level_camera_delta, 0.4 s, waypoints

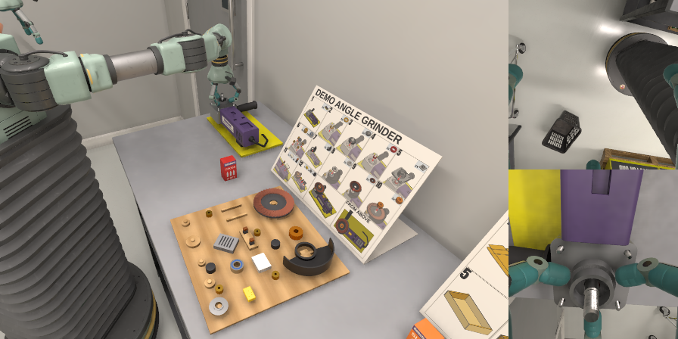R -123 569 1164, 0 100 0, -100 0 -6, 47, tips 0 -32 133, 27 15 132, -28 15 133. L -787 325 1148, 0 100 0, 95 0 -32, 142, tips 0 82 147, 71 -41 147, -71 -41 147. Base. Camera 663, 0 61 79, 100 0 0

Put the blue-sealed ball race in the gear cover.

R501475499500500500495t500504500i497498501m504498500 L500500500 B500500500
